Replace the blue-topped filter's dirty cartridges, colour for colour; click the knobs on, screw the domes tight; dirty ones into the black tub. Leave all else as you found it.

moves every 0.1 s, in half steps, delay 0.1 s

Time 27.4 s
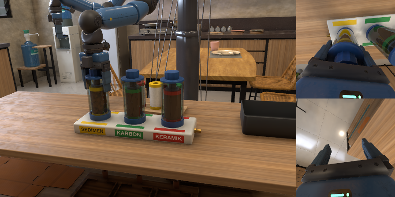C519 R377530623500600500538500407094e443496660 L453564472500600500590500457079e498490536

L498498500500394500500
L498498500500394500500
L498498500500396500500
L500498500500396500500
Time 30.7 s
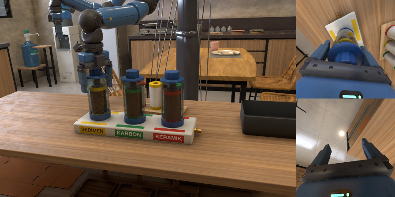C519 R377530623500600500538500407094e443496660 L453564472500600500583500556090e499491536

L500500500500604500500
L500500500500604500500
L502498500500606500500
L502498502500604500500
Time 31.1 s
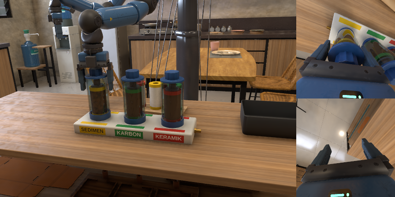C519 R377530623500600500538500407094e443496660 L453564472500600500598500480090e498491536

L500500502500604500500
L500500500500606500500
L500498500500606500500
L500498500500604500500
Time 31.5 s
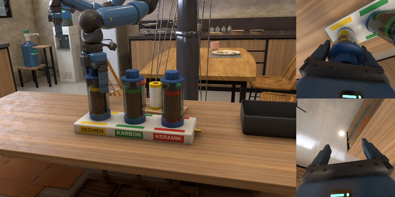C519 R377530623500600500538500407094e443496660 L453564472500600500554500416090e499491536

L500500500500604500500
L500500500500604500500
L500498500500604500500
L500498500500606500500
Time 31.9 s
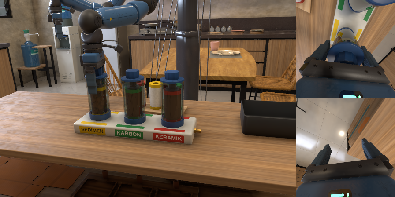C519 R377530623500600500538500407094e443496660 L453564472500600500478500403090e498490536

L500500500500606500500
L500500500498606500500
L500498500498604500500
L502498502500580500500
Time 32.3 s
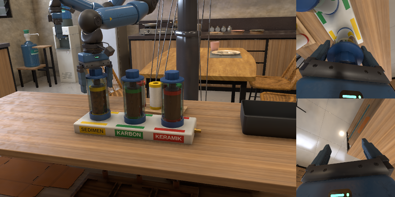C519 R377530623500600500538500407094e443496660 L453564472500600500414500449090e498491536

L502500502502538500500
L500500500500510500500
hold
hold
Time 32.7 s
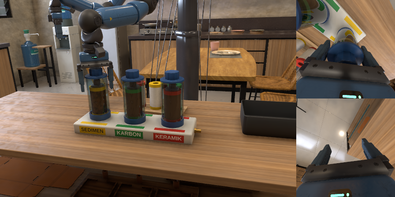C519 R377530623500600500538500407094e443496660 L453564472500600500403500474090e498491536

L502500502500498500460
L502500502500500500460
L500500500500500500460
hold
L500498500500500500460
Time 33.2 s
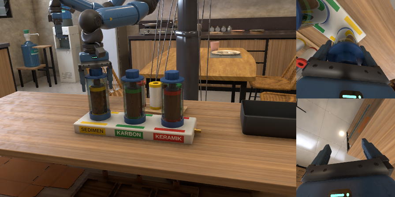C519 R377530623500600500538500407094e443496660 L453564472500600500404500473079e499491536

L500498500500500500490
L500498500500476500490
L500498500500434500490
L500498500500404500500
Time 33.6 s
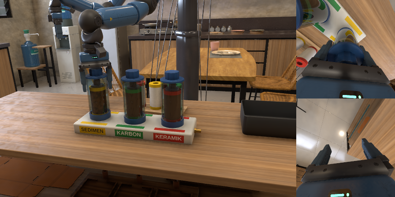C519 R377530623500600500538500407094e443496660 L453564472500600500406500466079e499491536

L500498500500396500500
L500498500500396500500
L500498500500396500500
L500498500500394500500
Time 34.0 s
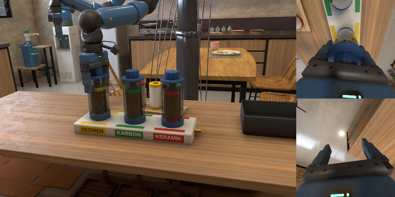C519 R377530623500600500538500407094e443496660 L453564472500600500454500411079e498491536

L500498500500394500500
L500498500500394500500
L500498500500396500500
L500498502500396500500
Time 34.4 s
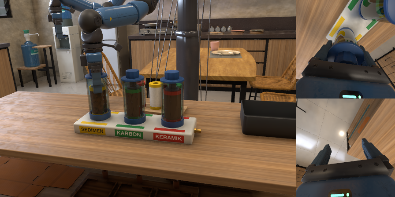C519 R377530623500600500538500407094e443496660 L453564472500600500532500405079e498490536

L500498502500396500500
L500498502500394500500
L500498502500394500500
L500498502500394500500
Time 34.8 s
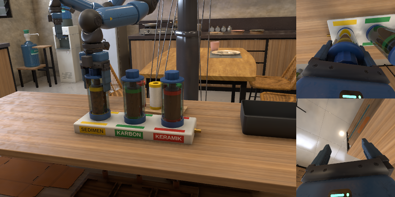C519 R377530623500600500538500407094e443496660 L453563472500600500590500457079e499491536

L500498502500396500500
L500498502500396500500
L500498502500396500500
L500498502500394500500
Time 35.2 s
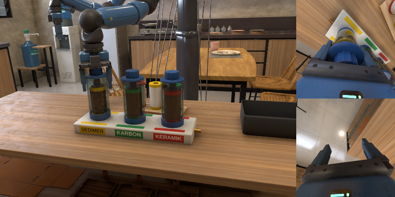C519 R377530623500600500538500407094e443496660 L453563472500600500594500535079e499491536

L498498502500394500500
L498498502500396500500
L498498502500396500500
L498498502500394500500
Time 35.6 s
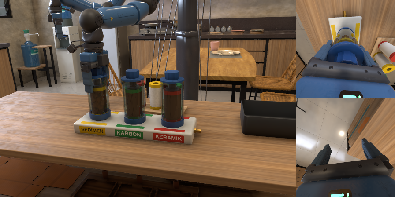C519 R377530623500600500538500407094e443496660 L453563472500600500541500591079e499491536

L498498500500394500500
L498498500500396500500
L498498500500396500500
L498498500500418500500
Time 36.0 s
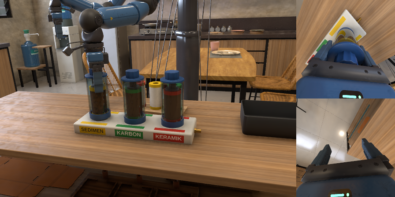C519 R377530623500600500538500407094e443496660 L453563472500600500463500593079e499491536

L498498500500462500500
hold
L498498500500500500500
hold
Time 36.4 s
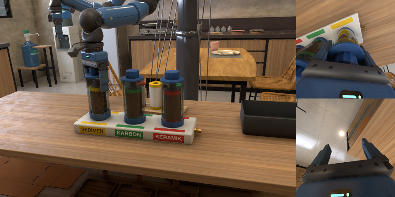C519 R377530623500600500538500407094e443496660 L453563472500600500431500573079e499491536

L498498500500500500511
hold
hold
hold
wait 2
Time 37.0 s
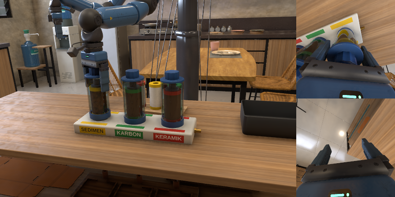C519 R377530623500600500538500407094e443496660 L453563472500600500431500573090e499491536

L502500500500524500500
L502500500500566500500
L502498500500596500500
L500498500500604500500
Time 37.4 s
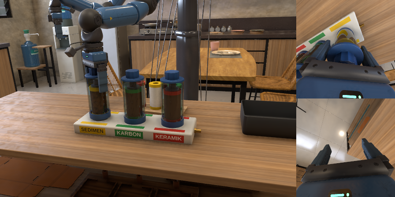C519 R377530623500600500538500407094e443496660 L453563472500600500450500587090e499491536

L500500502500606500500
L500500502500606500500
L500500500500604500500
L500498500500604500500
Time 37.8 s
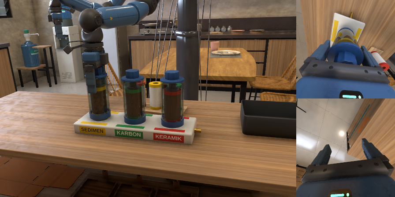C519 R377530623500600500538500407094e443496660 L453563472500600500527500596090e499491537

L500498500500604500500
L500500500500604500500
L500500500500606500500
L500498500500606500500
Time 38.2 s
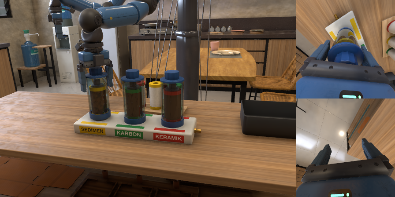C519 R377530623500600500538500407094e443496660 L453563472500600500588500548090e499491536

L502498500500604500500
L502500500500604500500
L500500502500606500500
L500498502500606500500
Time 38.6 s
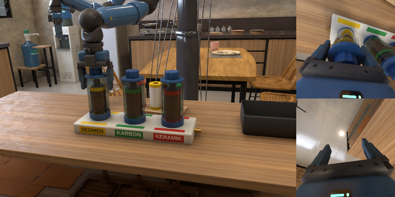C519 R377530623500600500538500407094e443496660 L453563472500600500596500471090e499491536

L500500500500604500500
L500500500500604500500
L500498500500604500500
L500498500498606500500
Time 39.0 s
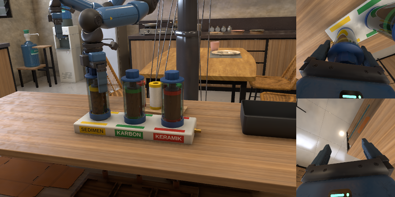C519 R377530623500600500538500407094e443496660 L453563472500600500545501411090e499491536

L500500500498606500500
L500500502500604500500
L500498502500604500500
L500498500500606500500
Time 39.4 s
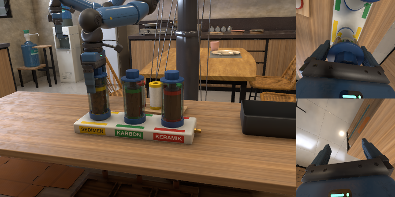C519 R377530623500600500538500407094e443496660 L453563472500600500468500405090e499491536

L502500500500604500500
L502500500500604500500
L500500500500582500500
L500498500500540500500
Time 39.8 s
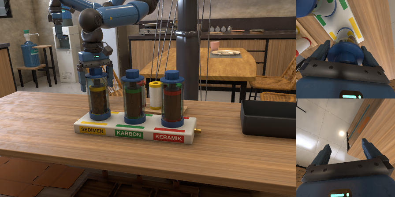C519 R377530623500600500538500407094e443496660 L453563472500600500410500457090e499491536

hold
hold
L500500500498498500460
L500500500498500500460
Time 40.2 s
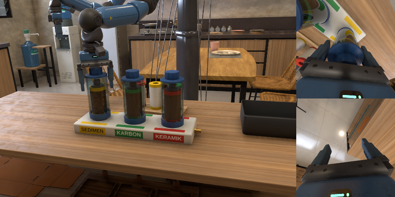C519 R377530623500600500538500407094e443496660 L453563472500600500404500474090e499491536

L500500502500500500460
L500500502500500500460
L500500500500500500490
L500500500500500500490
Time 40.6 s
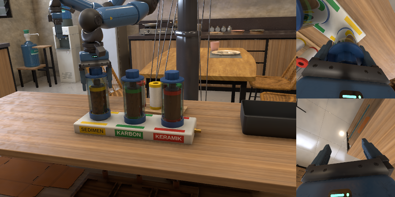C519 R377530623500600500538500407094e443496660 L453563472500600500404500473078e499491536

L500500500500492500490
L500500500500456500500
L500498500500416500500
L500498500500398500500
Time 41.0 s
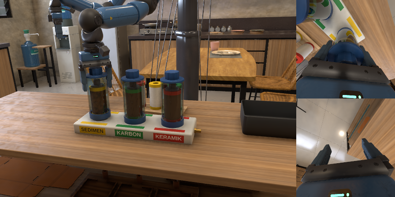C519 R377530623500600500538500407094e443496660 L453563472500600500412500452078e499491536

L500498500500396500500
L500498500500396500500
L500498500500394500500
L500498500500394500500
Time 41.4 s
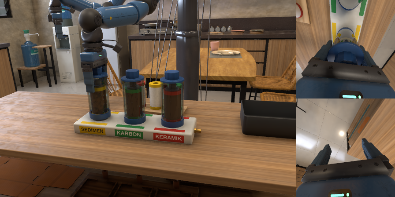C519 R377530623500600500538500407094e443496660 L453563472500600500473500404078e499491536

L500498500500394500500
L500498500500394500500
L500498500500396500500
L500498500500396500500
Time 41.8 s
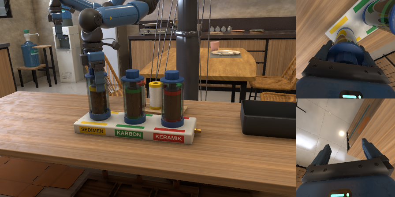C519 R377530623500600500538500407094e443496660 L453563472500600500551500414078e499491536

L500498500500394500500
L500498500500394500500
L500498500500396500500
L500498500500396500500
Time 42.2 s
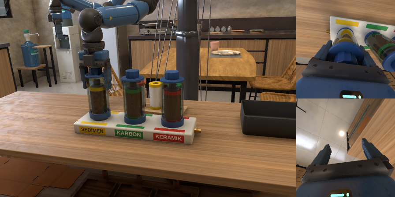C519 R377530623500600500538500407094e443496660 L453563472500600500597500476078e499491536

L500498500500396500500
L500496500500396500500
L498496500500394500500
L498496500500394500500
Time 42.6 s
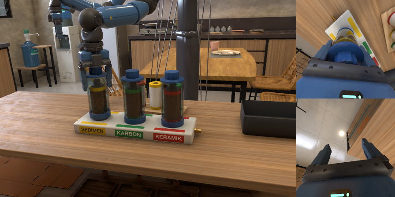C519 R377530623500600500538500407094e443496660 L453563472500600500585500553078e499491536

L500494500500396500500
L500494500500396500500
L500494500500394500500
L498492500500394500500
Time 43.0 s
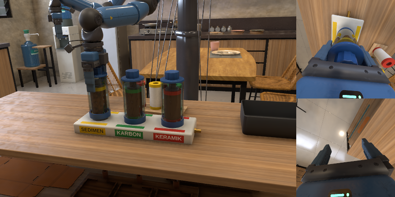C519 R377530623500600500538500407094e443496660 L453562472500600500521500598078e499491536

L498492500500396500500
L500492500500396500500
L500490500500402500500
L500492500500438500500
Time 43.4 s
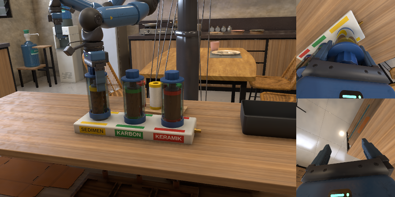C519 R377530623500600500538500407094e443496660 L453562472500600500445500584078e499491537

L500498502
hold
hold
L500474502
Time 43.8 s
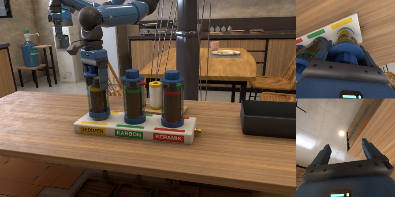C519 R377530623500600500538500407094e443496660 L453561472500600500431500573078e499491537

L500444502
L500416500
L500400502
L500400502
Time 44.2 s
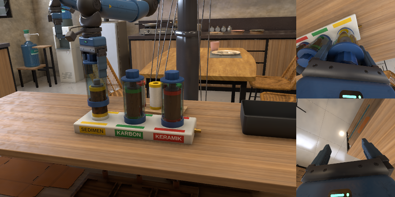C519 R377530623500600500538500407094e443496660 L453548472500600500432500573078e499492537

L498408502500502498500
L489416506498504498500
L481424514494508499500
L469446525494510499500
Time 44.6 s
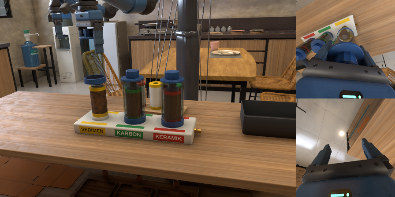C519 R377530623500600500538500407094e443496660 L451529473500600498433502574078e498490536

L457472536494512501500
L447506550498514500500
L442538562500514502500
L449564566502516502500
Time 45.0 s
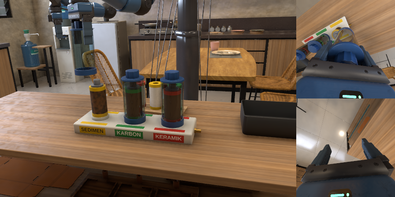C519 R377530623500600500538500407094e443496660 L441526482499600495441504581078e493491540

L459576564504520499500
L464584561504520499500
L467586556502518500500
L471588555502518500500
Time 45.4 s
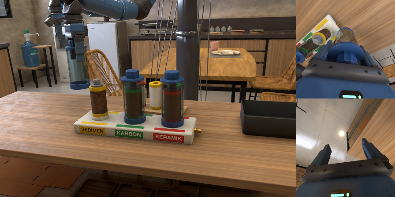C519 R377530623500600500538500407094e443496660 L432543496499600497453502588078e492496549

L471588553504518499500
L474590549504516499500
L478586540502514500500
L487572523
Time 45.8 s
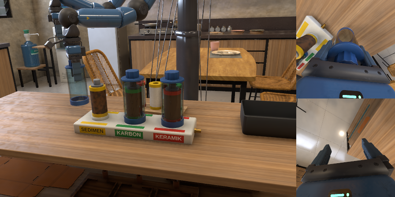C519 R377530623500600500538500407094e443496660 L426564507500600500465500594078e490497554

L496552509500502502500
L500532502
L502518500
L500506500
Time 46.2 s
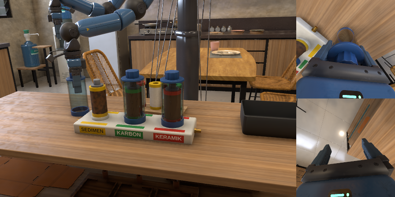C519 R377530623500600500538500407094e443496660 L425575509500600500467500594078e488496554

hold
hold
hold
L502502500500500500516
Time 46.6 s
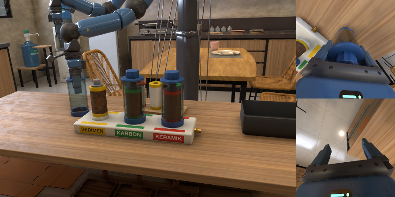C519 R377530623500600500538500407094e443496660 L424575509500600500467500594078e487495554

hold
hold
hold
hold
L500500500
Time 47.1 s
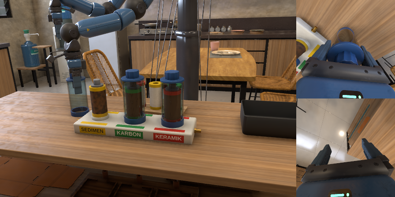C519 R377530623500600500538500407094e443496660 L425575509500600500467500594093e487496554

L500488500
L500466500
L500444500
L500424500
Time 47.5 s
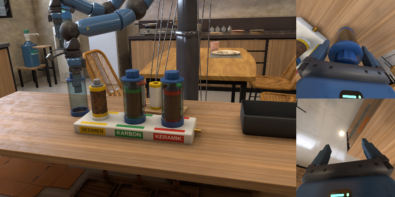C519 R377530623500600500538500407094e443496660 L424572509500600500467500594094e488496555

L505420497502498500500
L514428489502496500500
L525444474502492500500
L536460457502486500500
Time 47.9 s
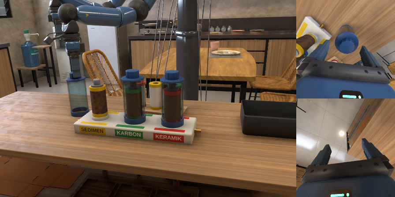C519 R377530623500600500538500407094e443496660 L426556508499600500465500594094e490498555

L546476441502484500500
L554488427500482500500
L559494422500482498500
L560498419498482498500
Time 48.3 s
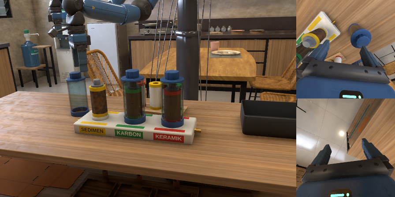C519 R377530623500600500538500407094e443496660 L435550495499600501454499589094e494497549

L559500422498482500500
L556502426498482500500
L546504439500484498500
L534504458500490498500
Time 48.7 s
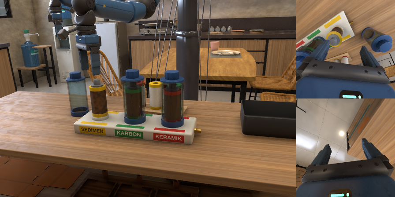C519 R377530623500600500538500407094e443496660 L448550478499600500443499582094e498494541

L519500475498494500500
L508500490
hold
hold
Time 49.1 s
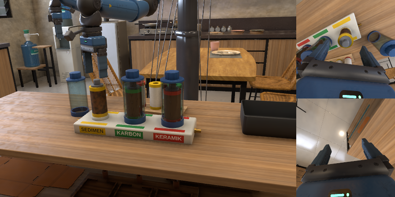C519 R377530623500600500538500407094e443496660 L453550472500600500438500578094e499492537

hold
hold
L500518500500500500460
L502534500500500500460
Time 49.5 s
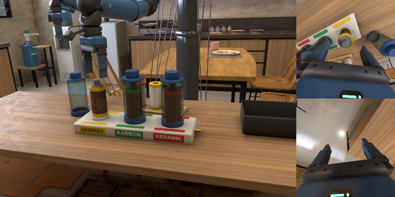C519 R377530623500600500538500407094e443496660 L453551472500600500438500579094e499492537

L502536500500500500460
L500528500
L500514502
L500504502500500500466
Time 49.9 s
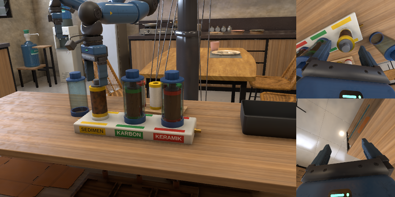C519 R377530623500600500538500407094e443496660 L453558472500600500438500579077e499492537

hold
hold
hold
hold
L500500500500500500460
